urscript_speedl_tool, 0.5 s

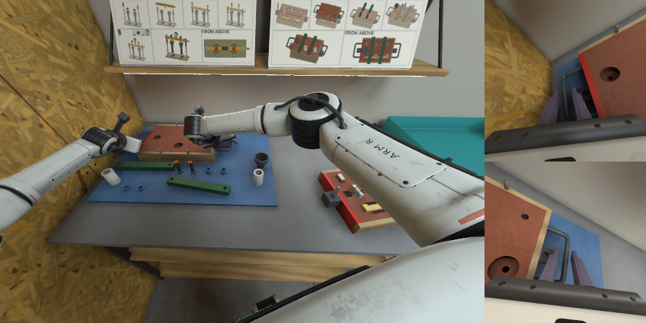R -44 431 547, 33 70 64, 91 -41 -2, 30. L -459 430 559, -24 59 77, 91 41 -3, 30. Base. Head -19 45. Camera 468, 0 71 71, 100 0 0

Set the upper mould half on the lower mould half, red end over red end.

speedl(in_tool([0.000, 0.000, 0.000, 0.00, 0.00, 0.00]), a=5) # right
rq_move(255) # right
speedl(in_tool([-0.001, 0.001, 0.001, 0.00, 0.00, 0.00]), a=5) # left
rq_move(255) # left
set_base([0.000, 0.000, 0.000])
set_head([0.00, 0.00])
